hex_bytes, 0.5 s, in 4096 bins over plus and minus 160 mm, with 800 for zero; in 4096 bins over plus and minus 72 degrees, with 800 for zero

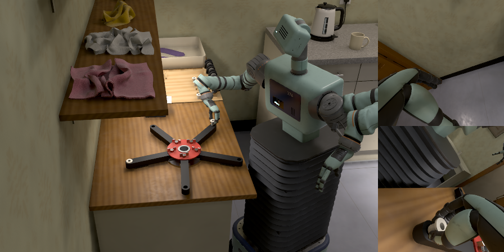R 119 1065 1718, -5 99 -13, 52 -9 -85, 10, tips 12 26 104, 20 49 105, 5 50 105. L 428 811 966, 0 100 0, 75 0 66, 81, tips 13 10 103, 18 -89 104, 3 -90 105. Base. Camera 1123, 0 54 84, 100 0 0

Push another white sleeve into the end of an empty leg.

8008058257FA7F4800FFF8008008008008008008008008007FF8047FF800800800000800800800800800800800800800800800800
